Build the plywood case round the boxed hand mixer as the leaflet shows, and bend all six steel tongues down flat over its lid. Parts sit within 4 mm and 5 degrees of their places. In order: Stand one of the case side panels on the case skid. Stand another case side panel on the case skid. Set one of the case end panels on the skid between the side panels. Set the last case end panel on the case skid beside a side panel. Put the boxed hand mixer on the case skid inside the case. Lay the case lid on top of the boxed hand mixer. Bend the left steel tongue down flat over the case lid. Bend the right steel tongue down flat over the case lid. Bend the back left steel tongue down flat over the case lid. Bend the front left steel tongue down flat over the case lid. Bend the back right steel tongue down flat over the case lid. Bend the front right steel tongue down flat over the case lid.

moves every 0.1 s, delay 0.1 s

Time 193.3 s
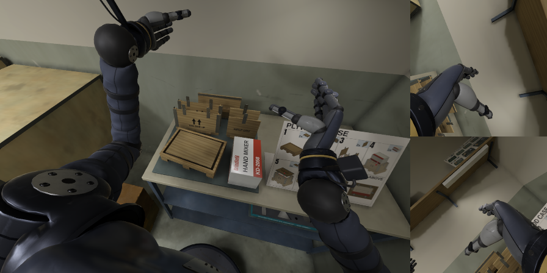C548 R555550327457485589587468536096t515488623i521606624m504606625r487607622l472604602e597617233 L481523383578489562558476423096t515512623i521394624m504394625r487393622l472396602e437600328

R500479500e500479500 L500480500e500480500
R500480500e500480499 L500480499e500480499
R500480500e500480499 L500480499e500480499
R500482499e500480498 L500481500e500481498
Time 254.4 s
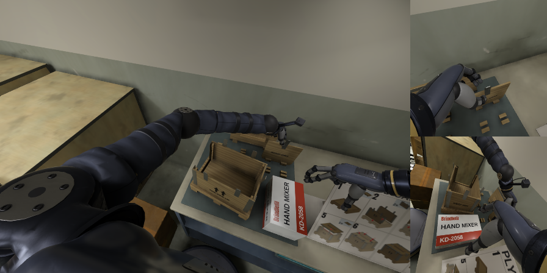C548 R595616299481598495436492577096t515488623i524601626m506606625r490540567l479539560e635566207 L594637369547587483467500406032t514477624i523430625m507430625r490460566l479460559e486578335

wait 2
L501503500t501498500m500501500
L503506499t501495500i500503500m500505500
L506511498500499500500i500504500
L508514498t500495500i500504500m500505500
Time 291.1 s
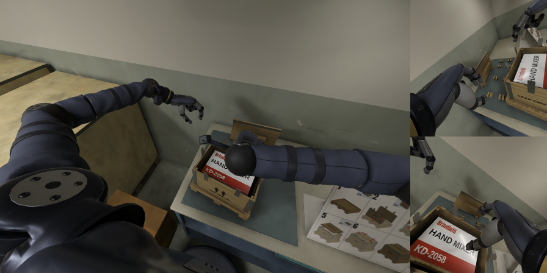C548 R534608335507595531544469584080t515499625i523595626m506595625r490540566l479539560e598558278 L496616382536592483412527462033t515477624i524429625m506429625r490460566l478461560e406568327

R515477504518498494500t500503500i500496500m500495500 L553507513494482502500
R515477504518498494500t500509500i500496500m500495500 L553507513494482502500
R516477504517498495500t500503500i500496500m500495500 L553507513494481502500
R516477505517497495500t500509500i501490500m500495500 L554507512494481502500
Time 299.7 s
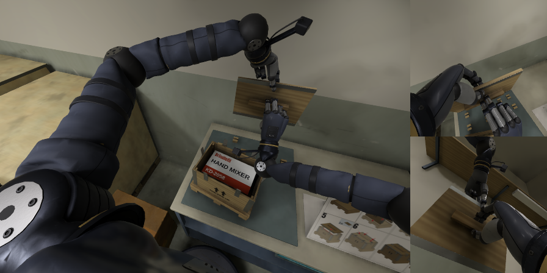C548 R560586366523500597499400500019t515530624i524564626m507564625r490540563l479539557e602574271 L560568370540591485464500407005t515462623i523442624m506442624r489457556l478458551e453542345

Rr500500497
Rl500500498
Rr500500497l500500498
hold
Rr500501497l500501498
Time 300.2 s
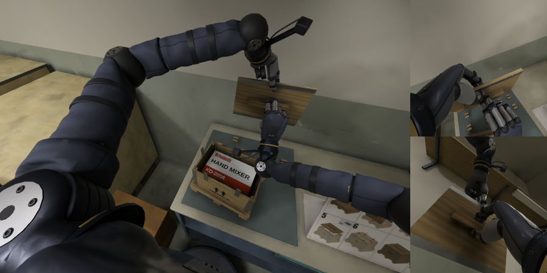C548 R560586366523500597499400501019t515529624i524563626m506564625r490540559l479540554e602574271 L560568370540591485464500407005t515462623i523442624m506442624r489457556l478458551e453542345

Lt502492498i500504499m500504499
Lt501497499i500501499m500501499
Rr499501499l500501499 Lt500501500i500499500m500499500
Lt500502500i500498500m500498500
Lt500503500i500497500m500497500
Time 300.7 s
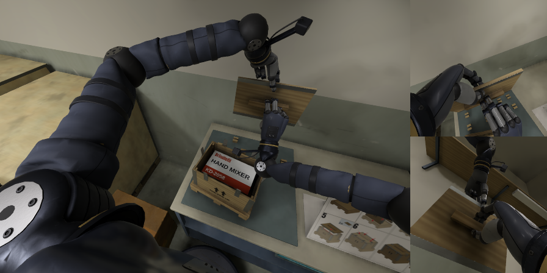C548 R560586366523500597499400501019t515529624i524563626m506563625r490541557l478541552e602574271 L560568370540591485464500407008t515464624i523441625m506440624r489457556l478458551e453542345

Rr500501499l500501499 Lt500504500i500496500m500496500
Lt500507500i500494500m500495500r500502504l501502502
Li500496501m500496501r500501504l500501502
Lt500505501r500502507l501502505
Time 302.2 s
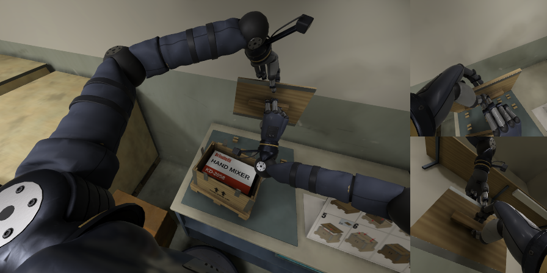C548 R560586366523500597499400501019t514529624i524563625m506564625r490543556l478542551e602574271 L560566370540591485464500407024t515473625i523434625m506434625r490460566l478461559e453540345

R499499498498500501500 L492472500501503500500t500495499i500502500m500501500r500500499l501500500
R498498497496500502500i499492498 L484472500502504500500t500496500i500503500m500502500e486488497
R496497496492500503500 L471478500503507499500t500496500i500504500m500504500e473494497
R494497495489501505500 L460485500504510499500t500496500i500505500e461502496
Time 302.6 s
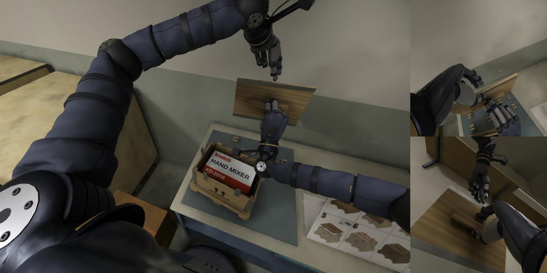C548 R559585365523505597501400505019t514529624i523563625m506563625r490543556l478542551e604573270 L555554370539591485459502409017t515468624i523437625m506436625r490460566l479461559e447536344

R493496494486502507500 L451491500505513498500t500495500i500505500m500505500e451508493
R493496493484502508500 L448494500506514498500t500495500i500505500m500505500
R493496493484501508500 L447498500506514499500t500496500i500505500m500505500
R493497493484501508500t503516496e505489499 L450501500506514499500t500495500i500506500m500505500
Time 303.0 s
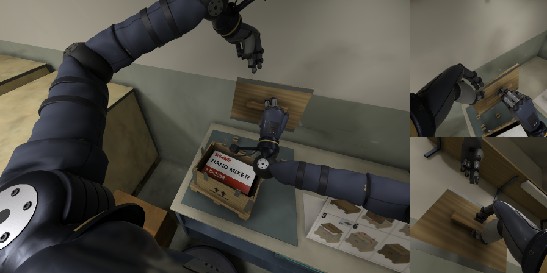C548 R557585363523529593512404527019t514529624i523563626m506563625r490543556l478542551e607570268 L535551370539591485443511418005t515463625i523443626m506443625r490460566l479461559e427541339

R494497493484501508500e503487501 L453508500506514498500t500495500i500506500m500505500
R494496493484502508500 L456517501505515498500m500505500
R494496494483502508500 L460527501505515499500t500496498i500504498m500502499
R494496494483501507500 L464534500506514499500t500491497i499506498m500504498r500500498l500500498
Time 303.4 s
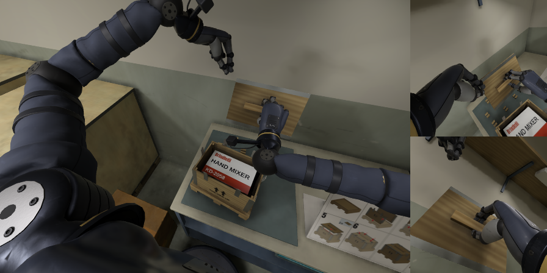C548 R554585360520553582524416549019t515529624i523563626m506563625r490543556l478542551e608566269 L515556370538591485428519434000t515459625i524449626m506448625r490460566l479461559e409548331

R494497494484501507500e499488503 L466539500506514498500i499504498r500500497
R494497494484502508500e498488504 L466540500506515498500t500495499i499502499m500502500l500500497
R494496494483502508500e498488504 L466541500506515499500r500500497
R493498493483501508500 L466541500506514499500l500499498
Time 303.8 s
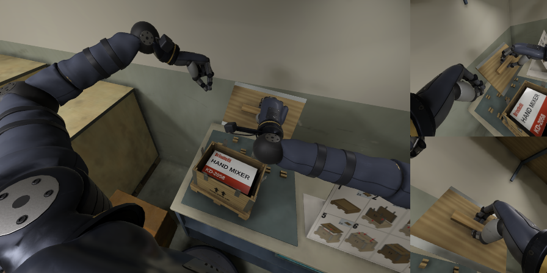C548 R551585357514574566534434567019t515529624i523563626m506563625r490543556l478542551e607561270 L500573370537592486416526452000t515457624i524449625m506449625r490460563l479460556e397554321

R491502492484501508500 L466541501506514498500r500499498
R490507490484502508500 L467540500507514498500
R487514485483502508500 L469536500506513499500
R483521482483501508500e491506506 L473531500505512499500
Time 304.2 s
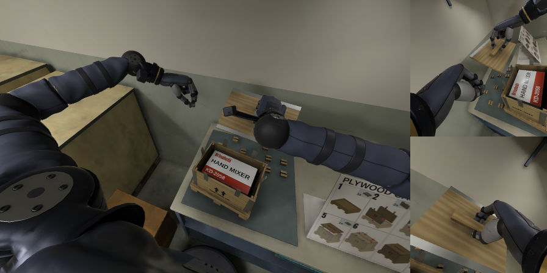C548 R547588352505589545542457580019t515529624i523563626m506563625r490543556l478542551e605561272 L485590370536592487409532473000t515457624i524449625m506449625r490459561l478460555e391555314

R480526480484501508500e491507506 L482523500504509499500
R480529479484502508500 L489514500502505500500
R479529477484502507500 L495506499
R479528477486501506500 L498501499501501500500
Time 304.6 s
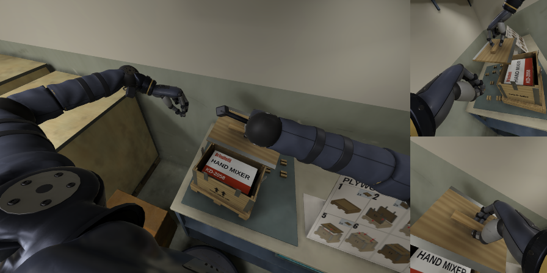C548 R538600342495598522548483586019t515529624i523563626m506563625r490543556l478542551e600566275 L478599371536592487407534484000t515457624i524449625m506449625r490459561l478459555e391556314

R480525478490501505500 L500500499
R482521480493501504500
R486515484496500502500
R491508490t501515496
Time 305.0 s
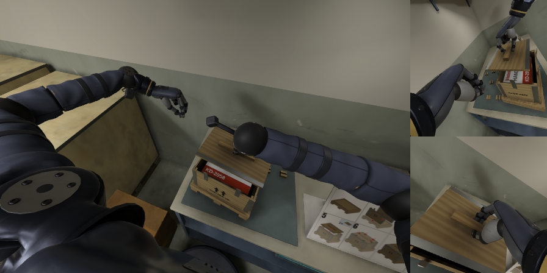C548 R529611333488599508549499587019t515529624i523563626m506563625r490543556l478542551e597573276 L478599371536592487407534485000t515457624i524449625m506449625r490459561l478459555e391556314

R496503495
hold
hold
hold
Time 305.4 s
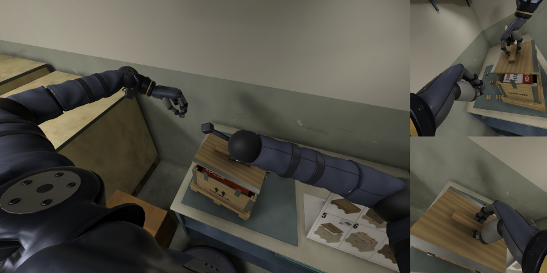C548 R528613331488599507549499587019t515529624i523563626m506563625r490543556l478542551e596574276 L478599371536592487407534485000t515457624i524449625m506449625r490459561l478459555e391556314

hold
hold
R500498500
hold
R500498499
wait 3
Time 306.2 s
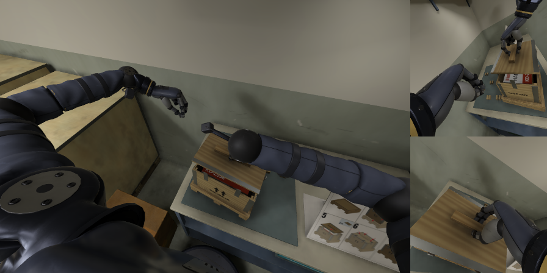C548 R527612331488599507549499587019t515529624i523563626m506563625r490543556l478542551e596574276 L478599371536592487407534485000t515457624i524449625m506449625r490459561l478459555e391556314

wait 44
R500499500499500500500
R501501500
R501504501498500500500e499498501
R501508501497501500500e499499501
R501511501496501500500
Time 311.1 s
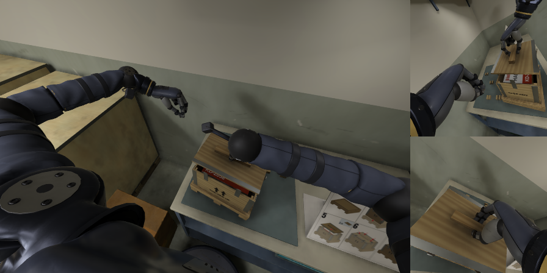C548 R528614331488599505549502587019t515529624i523563626m506563625r490543556l478542551e596573276 L478599371536592488407534485000t515457624i524449625m506449625r490459561l478459555e391556314

R500513501
R500514501498500500500
R500514499
R500514499
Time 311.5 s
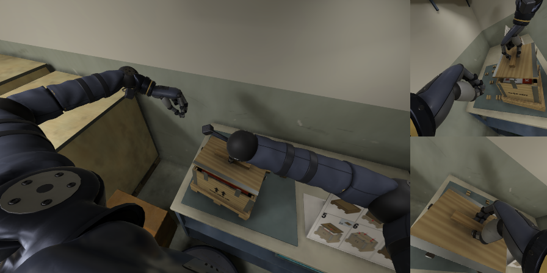C548 R528620331488599501550505586019t515529624i523563626m506563625r490543556l478542551e595576275 L478599371536592487407534485000t515457624i524449625m506449625r490459561l478459555e391556314

R500514500
R500513499
R500510499
R501509500
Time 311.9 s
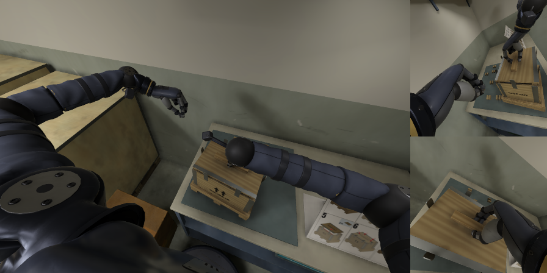C548 R528626331488599501550505586019t515529624i523563626m506563625r490543556l478542551e594580274 L478599371536592487407534485000t515457624i524449625m506449625r490459561l478459555e391556314

R500506500
R500503500
R500502499
hold
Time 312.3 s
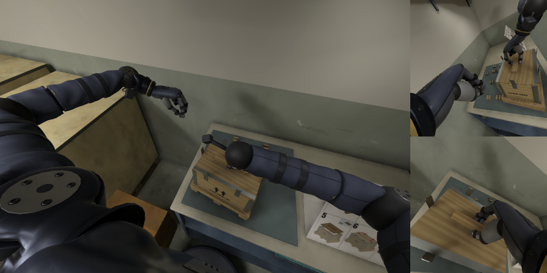C548 R528628332488599501550505586019t514529624i523563626m506563625r490543556l478542551e594581274 L478599371536592488407534485000t515457624i524449625m506449625r490459561l478459555e391556314

Rm500493496
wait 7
R500500500
R500499500t501511497i499494498m500495498
Rt500504499i500498499m500498499
Rt500499500i500501500m500501500
Rt500498500i500502500m500502500
Rt500497500i500503500m500503500
Rt500498500
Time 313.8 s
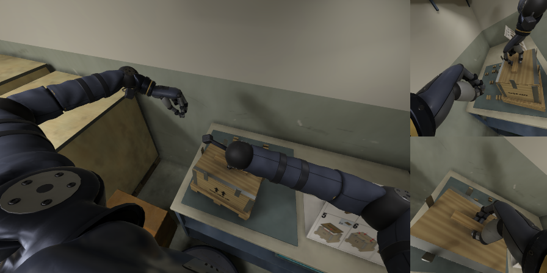C548 R528628331488599501550505586023t514527625i524565626m507565625r490543556l478542551e594580274 L478599371536592488407534485000t515457624i524449625m506449625r490459561l478459555e391556314

Ri500503500m500501500r500500501l500500501
Rt501500500r500499502l500498503
Ri500501500r500498506l501498505
Rr500499504l500499503
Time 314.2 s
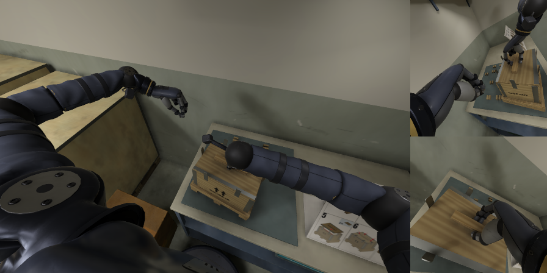C548 R528628331488599501550505586027t515525625i524568626m507567625r490542558l478541553e594580274 L478599371536592488407534485000t515457624i524449625m506449625r490459561l478459555e391556314

Rt500501500i500499500l501498503
Rr500500502l501498503
Rm500500501l501499504
Rr500500502
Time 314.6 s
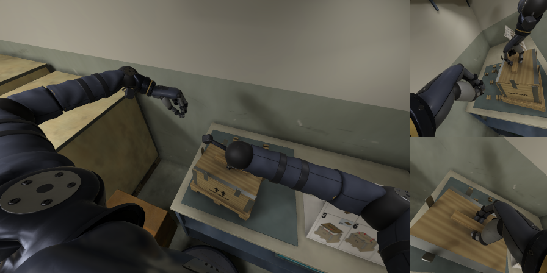C548 R528628331488599501550505586026t515526625i524567626m507567625r490541562l479538557e594580274 L478599371536592488407534485000t515457624i524449625m506449625r490459561l478459555e391556314

Rr500500502
Rr500500502
hold
Rr500499501
Rr500499501
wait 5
R500498500 L503503496502500501500
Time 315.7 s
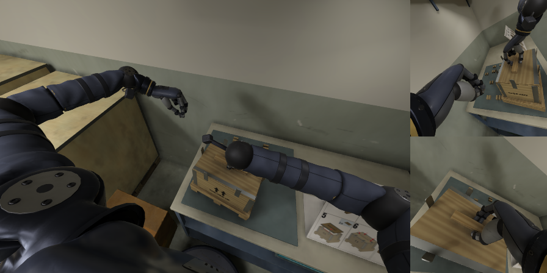C548 R528628331488599501550505586026t515526625i524567626m507567626r490540566l479539559e594580274 L478599371536592488407534485000t515457624i524449625m506449625r490459561l478459555e391556314

R500494499t500501500i500499500m500499500 L507507491504500501500
R502488498501498500500t500502500e504491501 L512514484508500502500
R505484497502496499500t500501500 L517520478512500502500
R510485494503493497500t500507499i500496499m500496499 L522525472515500503500
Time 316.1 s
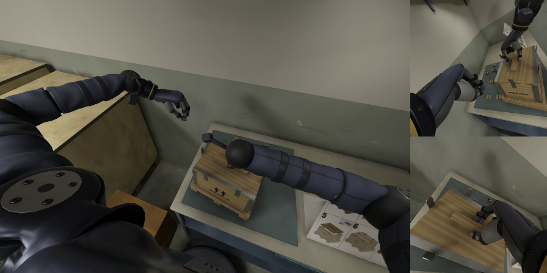C548 R528625331489599502548504587024t515527625i524566626m507566626r490540566l479539559e596577274 L482604366534594496406533488000t515457624i524449625m506449625r490459561l478459555e389555311

R514488491504489496500t500503500i500496500m500496500 L524528468516500503500
R517493490505486495500t501509498i500495499m499495498r500500499 L522529470515500503500
R519496489506485495500t500501500i500498500m500497500r500500501 L518529476512500502500
R520498488506484495500t500505499i500498499m500497499r499500500 L513527484508500501500
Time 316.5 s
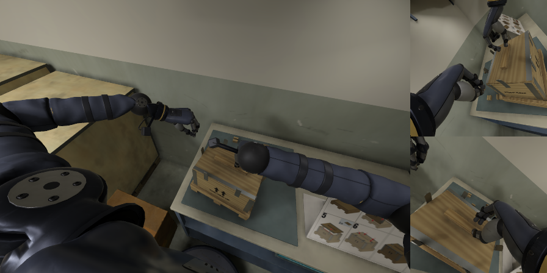C548 R535620328495600507533495594013t516534624i524562625m506561624r490540565l479539559e606574268 L491616355529594517405530495000t515457624i524449625m506449625r490459561l478459555e388556310

R520499488506483494500t501512496i499494498m500494498r500501498l500500498e527489477 L507523491505500500500
R520499488506483494500t500501500i500499500m500499500r500501500l500500501 L503517496
R520498488506484494500t501508497i499496499m500496498r500500499l500500499 L501511498
R520498488506484495500t499494503i501502502m500500502r500499502l500500501 L500505499
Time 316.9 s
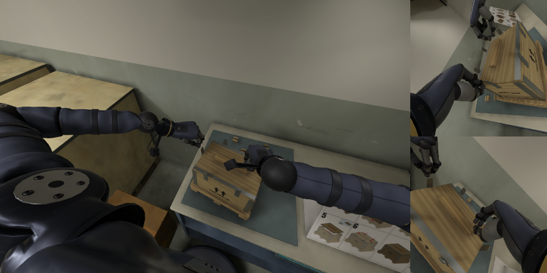C548 R544620323500599516507484598003t516540622i523558624m506558624r490541565l479539559e618570257 L494625351529593522405531497000t515457624i524449625m506449625r490459561l478459555e389558312

R520498488506484495500t500499501i500501501m500500501r500500501
R521499487506484494500t501510496i499495498m499495498r500500498l501501499
R520499487506484494500t499502501i500496500m500496501r500500501l501500500e521487466
R520499488506483495500t499499502r500500501
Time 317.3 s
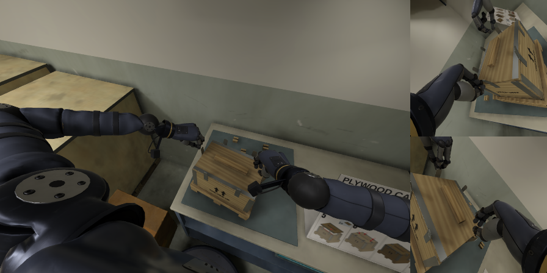C548 R552619318504597525482476595000t516544621i523556624m506554623r490540565l479539559e627566243 L494626351529593522405531497000t515457624i524449625m506449625r490459561l478459555e389558312

R520499489506484495500t499496503m501498502
R518503489505486495500t500502501i500496500m500497500
R515507491504488496500i500495500
R510513494503492497500t500503499i500497500m500498499
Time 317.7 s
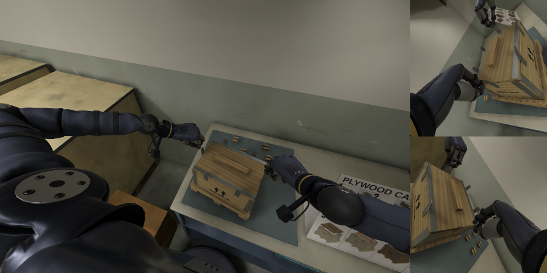C548 R560619314505594534459471586000t515541625i524554625m506552626r490540566l479539559e633562229 L493626351529593522405531497000t515457624i524449625m506449625r490459561l478459555e389558312

R506516497501496499500t501514494i499494497m499492496r500500498l500500499
R503514499500498500500t502519492i498493496m499490495r500500497l500500497
R501510500t501509497i499497499m499495498r500500497l501500497
R500505500t500503499i499500500m500498499r500500497
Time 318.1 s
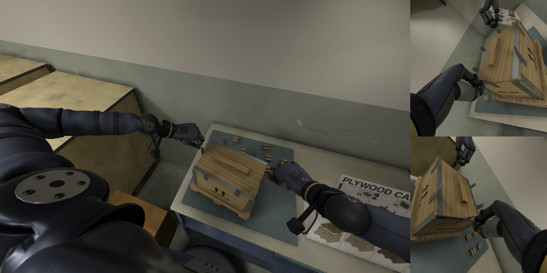C548 R563625312504593536453470583000t515544623i524551624m506550625r490540564l479539557e633565226 L493626351529593522405530497000t515457624i524449625m506449625r490459561l478459555e389558312

Rr500500497l501500498 L500500500
Rt500503499r500500497l500501498
Ri500499500m500498499r500501498
hold
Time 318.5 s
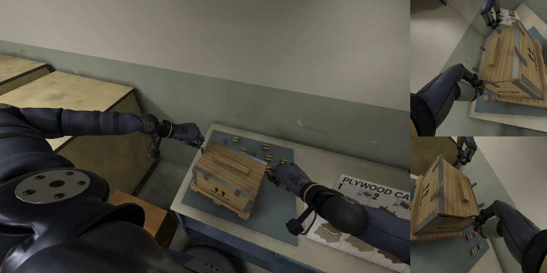C548 R563626313504593536453470583000t515543624i523553625m506551625r490540560l479540554e633566227 L493626351529593522405530497000t515457624i524449625m506449625r490459561l478459555e389558312

R498500501 L501500499
R493499503i500498499 L506499496
R489498506t501503499 L510497494
R489497507 L511496494
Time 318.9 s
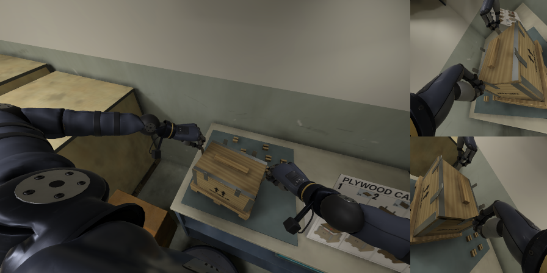C548 R561625314504593536453470583000t515542624i523550624m506551625r490541560l479540554e632566230 L496625350529593523405530497000t515458624i523451625m506449625r490459561l478459555e390559313

R488496506i500501500m499499499 L511497494
R488497506 L511498494m500501499
R489500506e495501514 L511500494e506502507
R489502506t501504498e494503514 L512502493t501495498
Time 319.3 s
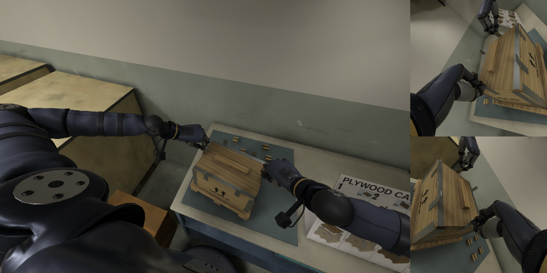C548 R556625316504593536453470583000t515542624i523549624m505550625r490541560l479540554e631567235 L500625348529593523405530497000t514459625i523452624m506449625r490459561l478459555e392560315

R489505506i501503501e494507512 L511504493
R490508505m501498499e494509510 L509508494500500500500t501495498i501498501
R491510504t501504499m501498500e495509508 L508511494i501497501
R494514503500500500500t501504499e495511506 L506514496t501495498
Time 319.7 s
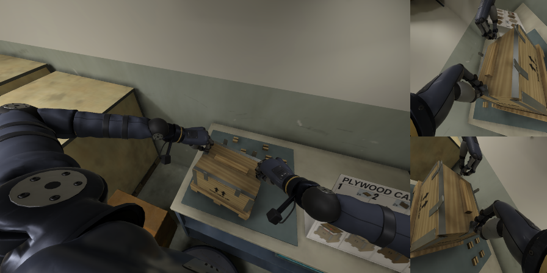C548 R553627319504593537453470583000t515541624i523549623m506550625r490541560l479540554e629570239 L503627346529593523405530497000t514459624i523453624m506449625r490459561l478459555e394563317

R496515502 L505515498i501498501
R498513502t503512495i499496498m499493496r500500501l500500501 L502512499t503487495i499504498m499506497
Rt505525488i497488495m498486492r500501500l500501500 L500510501t505474487i496513494m499514492
Rt507535478i496482491m497479486r499501498l500501499 L500509502t508465479i494519491m498520488r500499498l501500498
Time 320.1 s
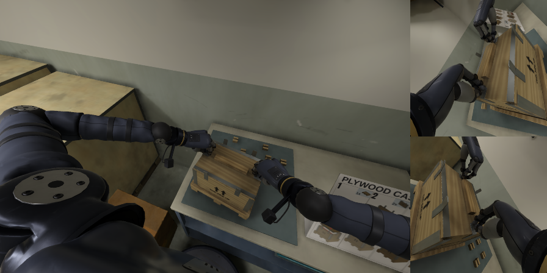C548 R552629320505593538453469583000t514546622i523551624m507552626r490541561l479540555e628572241 L505629346530592524405531498000t513453622i524451625m504448625r490459561l478459555e395564319

Rt506534479m497480487l500501498 Lt506471484i495516493m500517490r500499497l500499498
Ri496484492r500501497l500501498 Lt504481490i496513494m502511493l500499498
Rt507533480l500501498 Lt503486493i497510495m500509495l500500499
R503508502t507533480i497483492r500501498 L499507504t502491496i498508496m501506497l501501500
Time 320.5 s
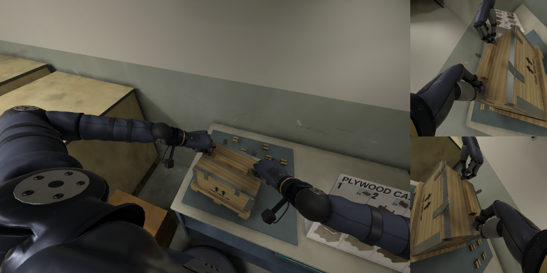C548 R551629320504593538453468583000t514549621i524551624m506551626r490542558l478542552e628572241 L505629345530593523405531498000t514449621i522452625m504451624r490458558l478459553e395564319

R502505501t506531481i495484492l500500499 L499504504t502496499i500506498m502503499r500500501l501501501
R502498500t504526486i495487494m498482490 L499499504t501501501i499503499m501501499r500501502l501501502
R500485500498499500500t503521489i496490495m498485491 L503492507500502502500t500503501i500502500m500501500r500501503
R499469500498497502500t503517492i497492496m499488493r500500501l501499501 L510485511501506501500t499505501i499500500m499499500
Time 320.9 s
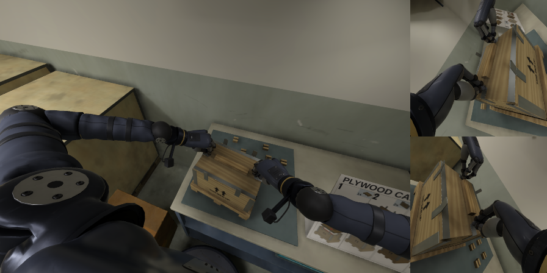C548 R551626319504593536453470583000t513549622i521551625m506552626r490543557l478542551e628569240 L505627346529593522405530498000t516449622i525450625m506450624r490459560l479460554e396564318

R496457499497495503500t504518491i499490495m499487492e505458504 L518482516502510501500t498505501i499500500r500500501l500500501
R492451499495494504500t503514493i498493497m498489494r500500499l500500499 L524484522502513502500t498505501i500501500m499499501
R490448500494493505500t502505497i500496499m497493497r500501498 L530487528502517502500t498505501i501500500
R486451500494492506500t501496501i501501501m500498500l500501498 L532491529502518502500
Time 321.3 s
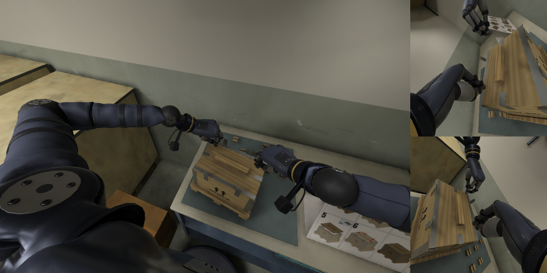C548 R548606319495595530447472580000t515549622i524552625m506552626r490543556l478542551e630550242 L515621355530593519405527517000t515451621i525450626m505450625r490459561l479460555e405565327

R479460499494491506500t501496500m499498499r499500500l501500500 L530496526502516501500t498505500m500498501
R470471497494491506500i500501500r500499502l501499502e486463516 L525502521502513501500i501498500
R460483496493492506500r500499503l501499503e482477525 L516509514502509501500
R451493495493492506500r500499503l500499503e481493531 L508513508501505500500t497504501
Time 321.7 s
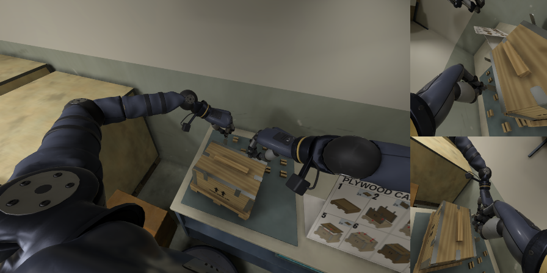C548 R535593317484597520440474576000t515546622i525553625m505551626r490542558l479541552e624535248 L526621364532593515410525537000t515452620i525452625m505451624r490459561l479460555e419571335

R447498495494491506500r500499502e477501535 L502513503t497504501m499496502r500500499
R448502495494491506500e476503534 L500510501i502496501
R453509495494492506500r500500501l501500501e476509532 L500505500501500500500
R460519496494492507500e478515528 Lt497505501
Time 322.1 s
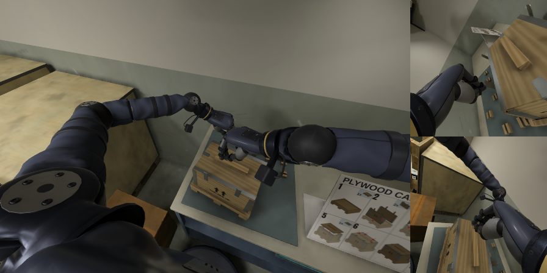C548 R513594314474596508432476570000t515545622i525553625m505551626r490541560l478540554e614536263 L527626365533593515411525538000t514452620i525452625m504451624r490459560l479460555e421573335

R469531497494492507500e483524523
R477542498494492506500i499499500
R483547499495492505500 Li502495501
R488547500496494505500 Lt497505500
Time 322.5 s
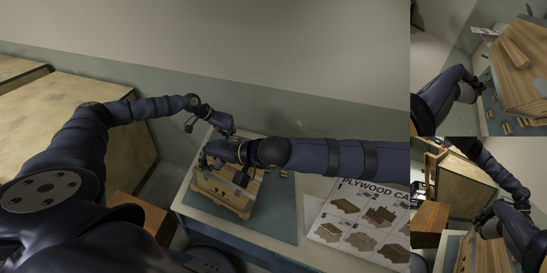C548 R501611313466594495426476563000t515545622i524553626m505551626r490542560l479540555e606547272 L527626365533593515411525538000t514453620i525452625m504451624r490459560l479460555e421573335

R493540500497496503500 Lt496505500
R497531499499498502500e493520505 Li503495502
R499520499500499501500i500498499m501498499e499521500 Lm499496502
R500511500e503518497 Lt498500500i501498500m499500500
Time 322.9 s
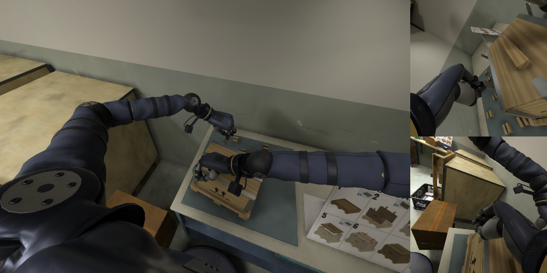C548 R499624312462592491425475561000t515545622i524553625m505551626r490542560l479540555e603555274 L527626365533593515411525538000t511457620i528448626m503447626r490459560l479460555e421573335

R501504501t500501501 Lt502483494i497508497m500508495
Lt501508503i499499500m502500500r500501506l500501504
Ri499499500 Lt501510504i499497501m502500501
Lt500509503i499496502
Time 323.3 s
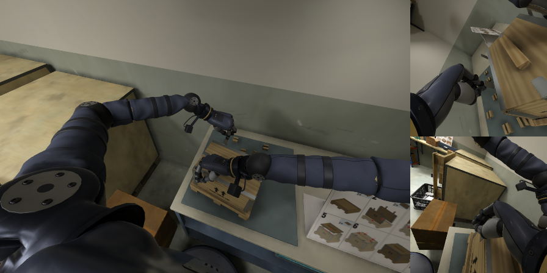C548 R499626313462592491425475561000t516545623i525553625m506551626r490542560l479540555e603558274 L527626365533593515411525538000t512460621i526449626m504447626r490460565l478461558e421573335

R501500501t500500499 L500499498t501504502
R504499505m500499499e500498500 L497498493m501501500
R506497509e500498500 L494497490t502500501i499501500m501501499
R506496511e501501499 L493497489t501499501
